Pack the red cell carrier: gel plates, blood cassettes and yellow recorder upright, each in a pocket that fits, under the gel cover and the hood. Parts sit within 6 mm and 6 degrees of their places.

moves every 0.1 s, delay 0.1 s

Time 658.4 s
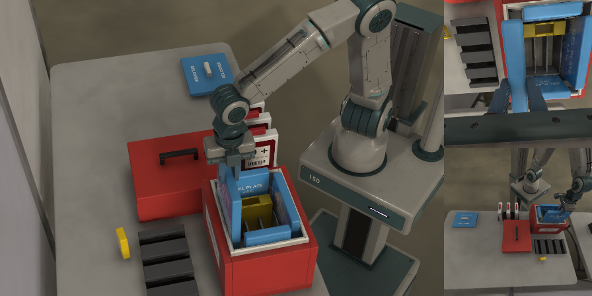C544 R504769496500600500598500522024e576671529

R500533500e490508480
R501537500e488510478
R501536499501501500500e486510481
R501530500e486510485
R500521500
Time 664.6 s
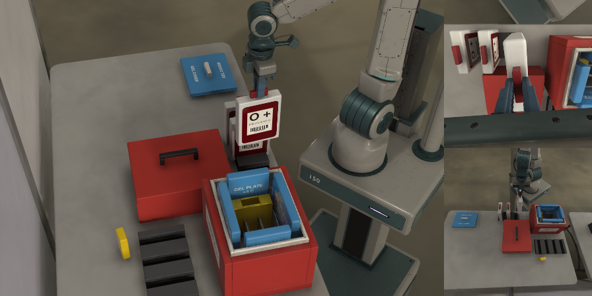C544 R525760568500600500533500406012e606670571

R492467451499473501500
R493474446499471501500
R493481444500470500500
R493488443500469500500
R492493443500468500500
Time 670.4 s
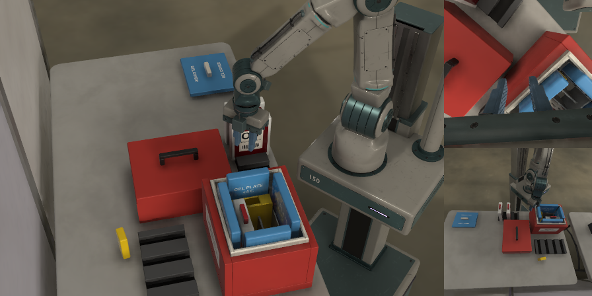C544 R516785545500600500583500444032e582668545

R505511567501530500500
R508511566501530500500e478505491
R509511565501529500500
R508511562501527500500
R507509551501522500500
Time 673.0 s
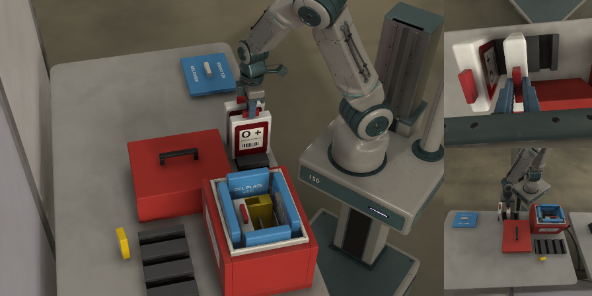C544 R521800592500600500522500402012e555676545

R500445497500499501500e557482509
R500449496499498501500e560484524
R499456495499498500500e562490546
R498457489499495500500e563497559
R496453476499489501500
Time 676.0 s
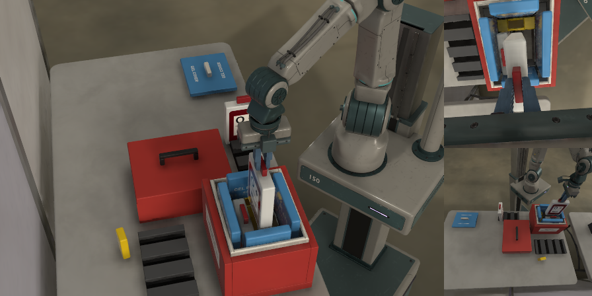C544 R524758495500600500598501522012e588667547

R500530501
R500530500
R500530500
R500530500
R501531500
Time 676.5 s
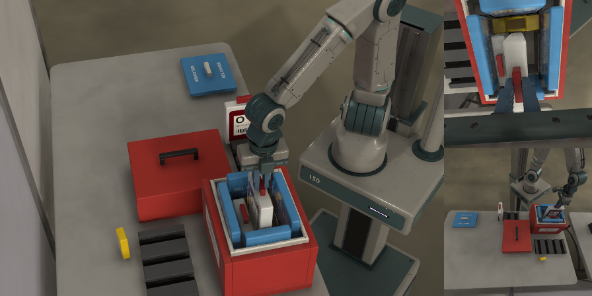C544 R523775495500600500598500522012e584668538

R501534500
R500535500e490509470
R500534500
R500524500
R500513500
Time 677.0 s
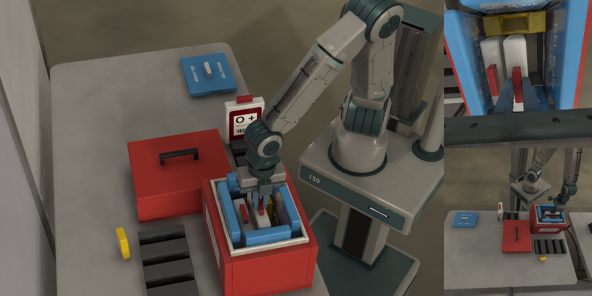C544 R524794496500600500598500522012e578672524

R500505500
hold
hold
R500500500
R501500500501500500510
R500500500501500500508
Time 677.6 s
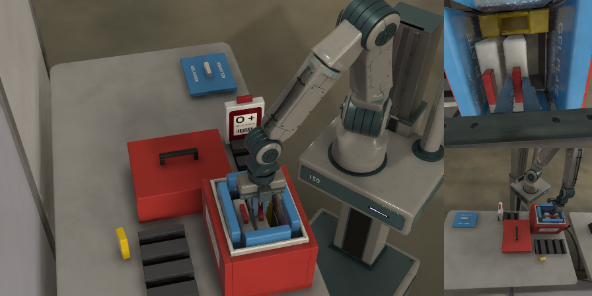C544 R524797495500600500598500522012e577674521

R500500500
hold
hold
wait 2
R500485501
R500469503500501500500
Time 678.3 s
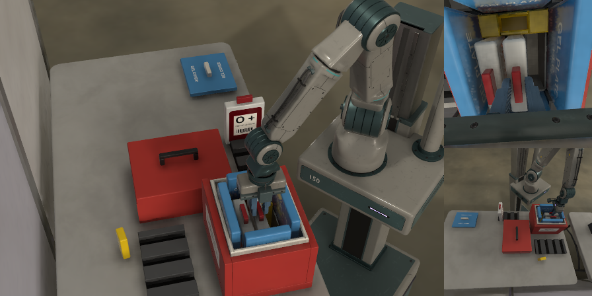C544 R524797495500600501598500522020e577674521

R498464516499507500500
R494470533500513500512
R491481550500519500500
R489491561500524500500
R489498566500526500500
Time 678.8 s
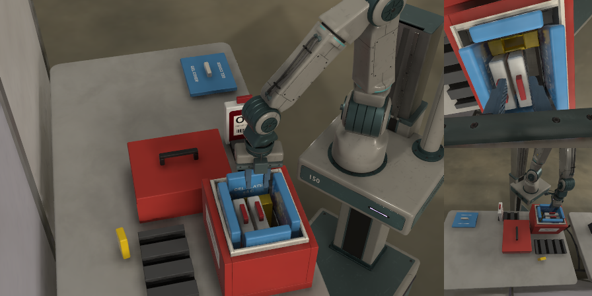C544 R522783508499600500600501504032e583668538

R489502567500526500500
R489505567501526500500
R490506567501527500500
R494507567501527500500
R498508568501526500500
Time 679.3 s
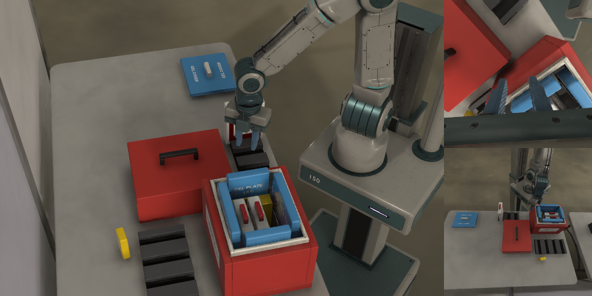C544 R516784544499600500590500456032e583668547

R501509568500526500500
R501510568500526500500
R500510568501526500500
R500510568501526500500e453514491
R501510567501525500500
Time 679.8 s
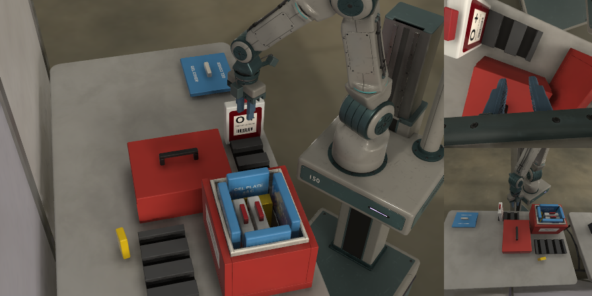C544 R517788580500600499559499419032e570670544

R501510564501524500500
R501508551501519500500
R501505535501514500500
R501502517501507500500
R500501506
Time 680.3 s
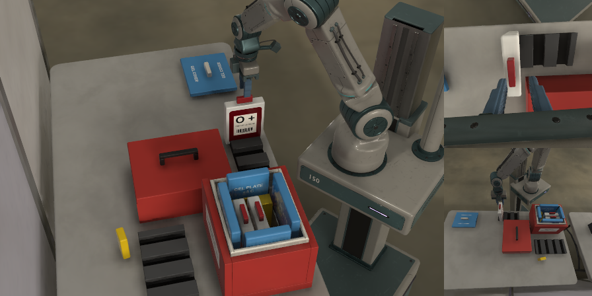C544 R517793609500600500524500403032e549679549

hold
hold
R500512500
R500523500
R499525500
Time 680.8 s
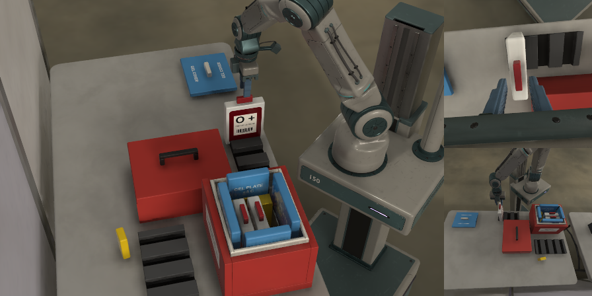C544 R517796610500600500522500402032e547680550

R499518500
R500510500
hold
hold
hold
R500500500500500500468
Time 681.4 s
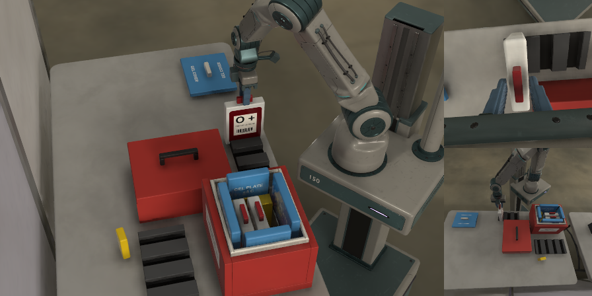C544 R517803610500600500522500402032e542683552

hold
hold
hold
R500493500
R500482500e509493493
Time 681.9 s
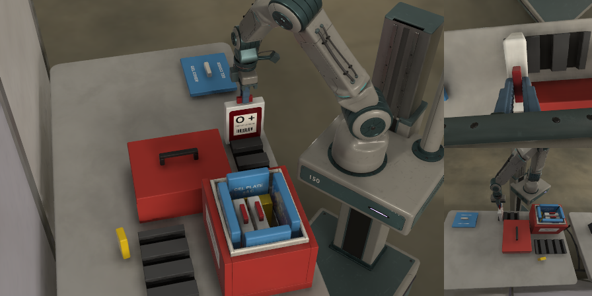C544 R517803610500600500522500402012e542683552

R500466499e520487489
R500449499e532482488
R500438498500499501500e543479489
R500434494500498501500e550479493
R500439485500494501500
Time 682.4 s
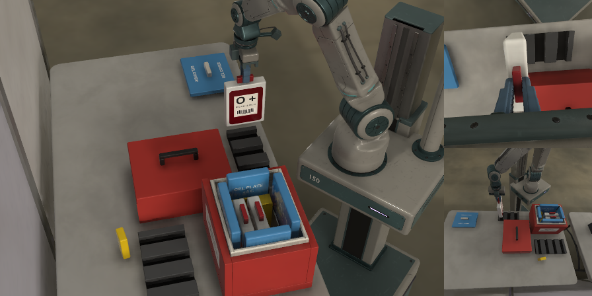C544 R517779610500600500523500403012e554676547

R500450474499490501500e566481513
R500460466499488500500e574485536
R499467457499484500500e572493551
R498469448499480501500e559500547
R499473440499477501500e541504533
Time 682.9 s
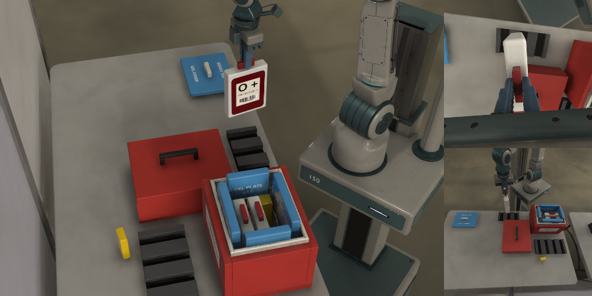C544 R517756593501600500544500410012e589667558

R499479435499475501500
R498484434499474500500
R498488433499474500500
R499491431500474500500
R501493431500474500500
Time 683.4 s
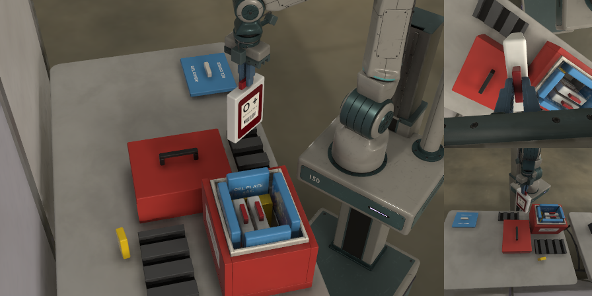C544 R516747559500600500580500440012e601669568

R506495432499474500500
R511497432499474500500
R517498434499474500500
R522499435500474500500
R527499438500474500500
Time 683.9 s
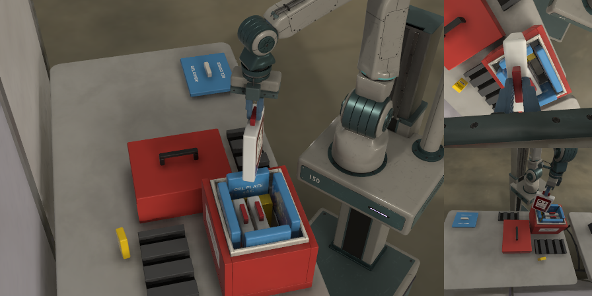C544 R521745523500600500599500483012e597668565

R529499441500474500500
R525499452499479500500
R519500465499485499500
R510499481499491499500
R503499493500497500500
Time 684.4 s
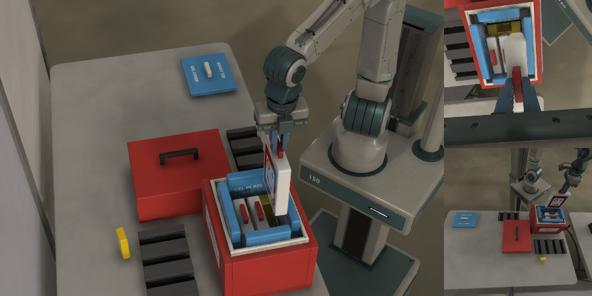C544 R533746498500600500598500520012e594667560

hold
hold
R500511501
R500523501
R500529501
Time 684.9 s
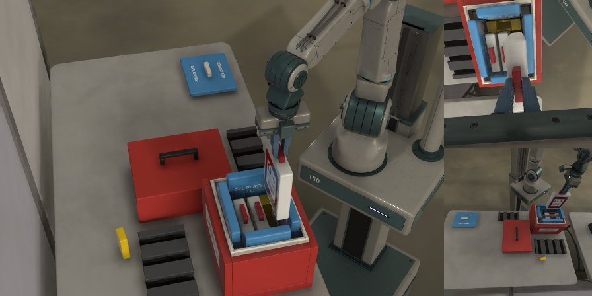C544 R533751498500600500598500521012e593667558

R500529500
R500530500
R500530500
R500530501501500500500
R500530501
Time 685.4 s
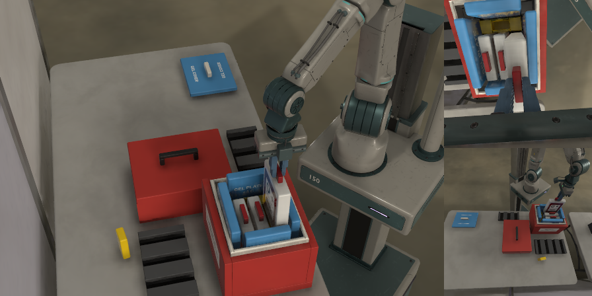C544 R533766498500600500598500521012e590667552

R500531500
R500531500
R500531500
R500533500
R500535500
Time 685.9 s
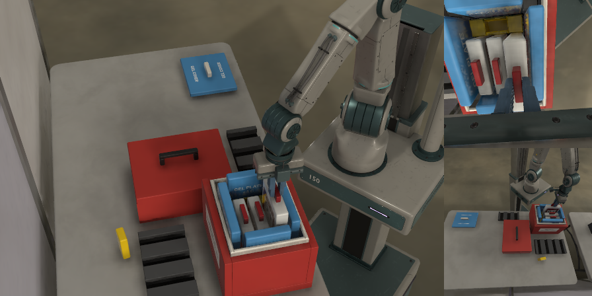C544 R533786498500600500598500521012e584668538

R501534500
R500525500
R500514500
R500505501
R501500501500500501500
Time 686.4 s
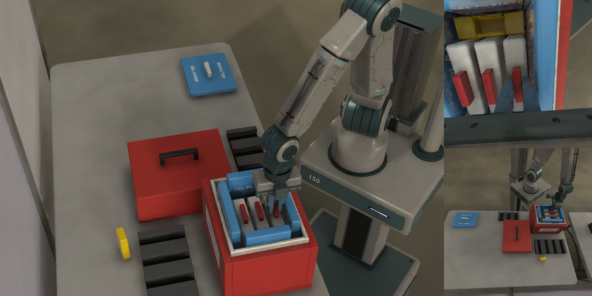C544 R533797498500600500598500521012e579671529

hold
hold
hold
R500502500500500500510
R500502500500500500508
hold
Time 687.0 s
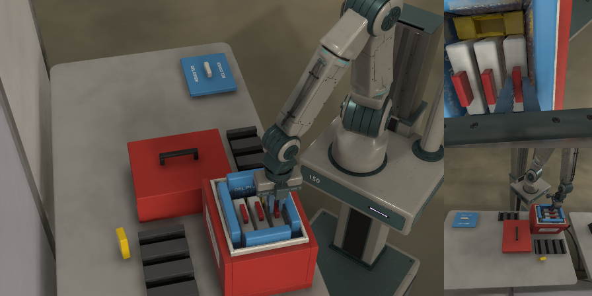C544 R534798498500600500598500521021e579671529

hold
hold
hold
R500483500
R497468500500501500500
R485463501500506500500
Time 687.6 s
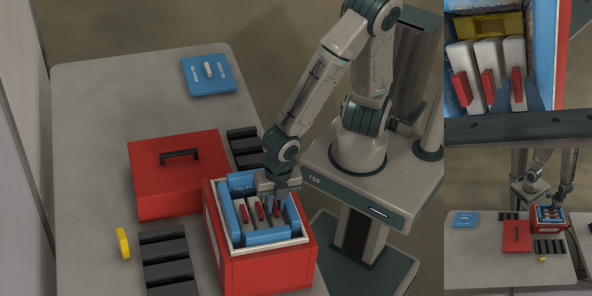C544 R533795497499600500598500521020e581670531

R468469500500513500540
R449481500500520499540
R437493501500525499539e474512463
R431502501500527500500
R431506500500527501500
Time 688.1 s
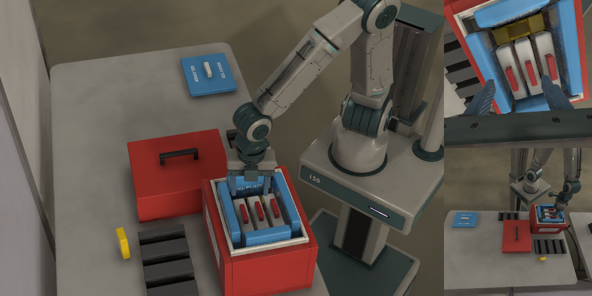C544 R514782498500600500600500493068e577671529

R431508502500527501500
R431510502500527500500
R432512501500527500500
R432513500499527501500
R433515500499527501500
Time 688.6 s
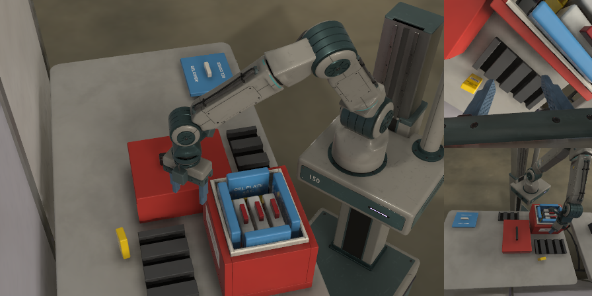C544 R477786499501600501584500446068e553687510

R434518501500526501500
R436525501500525501500e450555492
R441533501499523501500e452559497
R452545500499519501500
R464552500499515501500
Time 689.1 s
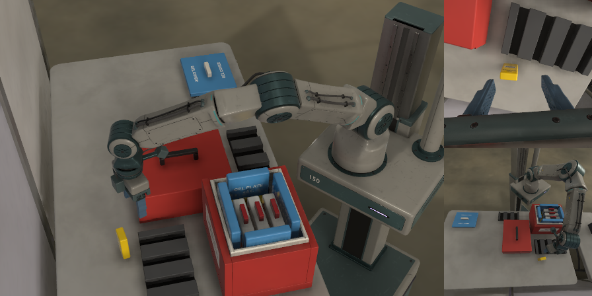C544 R442798499500600500550500413068e526714505

R479547500499509501500
R491536500
R498519499500501501500
hold
R500500500
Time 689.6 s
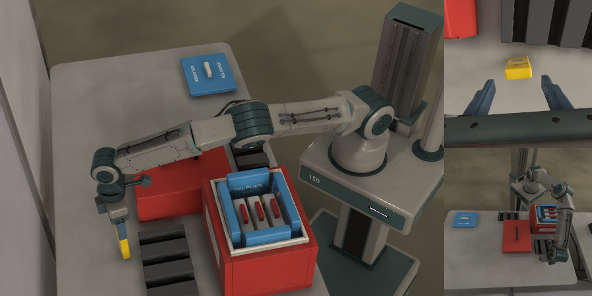C544 R432818500500600500537500407068e515733507

hold
R500502500
R501514500
R502527501500499500500
R502530501
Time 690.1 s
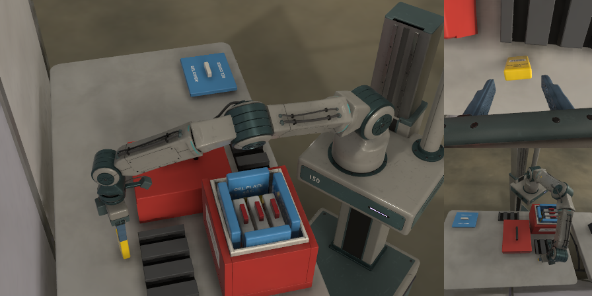C544 R432821500499600500537500407068e515734507

R501523500
R500512500
R500504500
R500500500
hold
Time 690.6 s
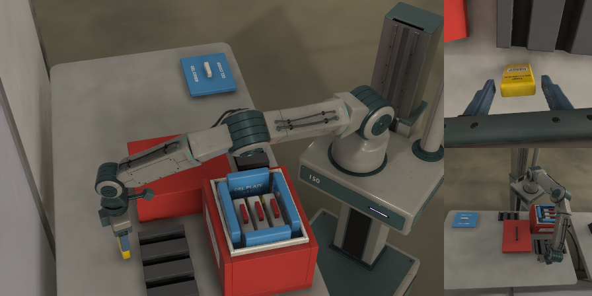C544 R432831500500600500537500407068e513739507

R500500500500500500460
R500500500500500500460
R500500500500500500460
hold
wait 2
R500500500500500500490
